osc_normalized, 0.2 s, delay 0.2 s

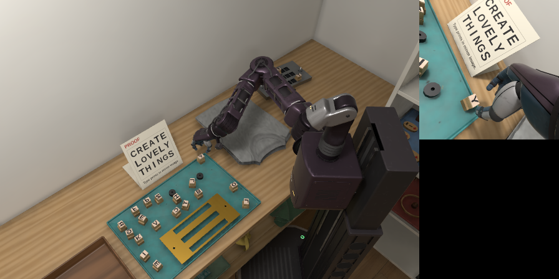R 435 -239 80, -1 -1 -100, 96 -28 -1, 22, tips 12 16 104, 13 63 105, 5 37 62, -8 33 55, -17 33 50. Base. Camera 384 696 1246, 1 -65 -76, -100 -3 1

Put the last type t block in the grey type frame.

[0.081, 0.337, -0.004, 0.011, 0.002, 0.042, 0.45, 0.000, 0.000, 0.000, 0.000, 0.000, 0.000, 0.000, 0.000, 0.000, 0.000, 0.000, 0.000, 0.000, 0.000, 0.000, 0.000, 0.000, 0.000]
